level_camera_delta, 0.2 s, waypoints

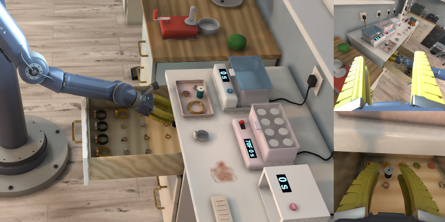R 131 1409 1434, 89 46 5, 6 0 -100, 49. L -2 986 1768, 53 38 -76, -68 -34 -65, 110. Camera 1478, 5 70 72, 100 -8 0

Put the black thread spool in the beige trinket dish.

R518516501499501501499 L500500500500500500501
